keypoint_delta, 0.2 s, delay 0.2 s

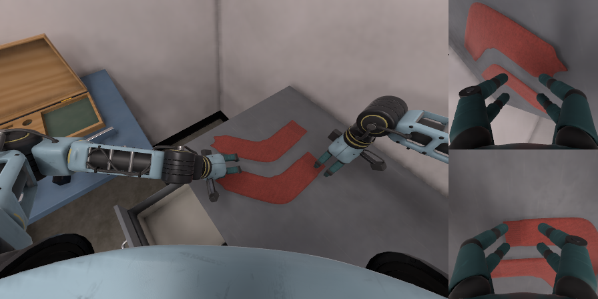R 331 499 252, 0 100 0, -80 0 -61, 45, tips 18 -31 131, 19 31 131, -19 31 131, -19 -31 131. L 14 515 246, 52 78 36, -83 56 -2, 47, tips 19 31 131, 19 -32 131, -19 -31 131, -19 31 131. Base. Head 3 58. Camera 787, 0 85 52, 100 0 0

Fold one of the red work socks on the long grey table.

R499511515504501502497501497t500500500i500500500m500500500r500500500 L519490517457517469463548460i500500500m500500500r500500500 B500500500 E500499
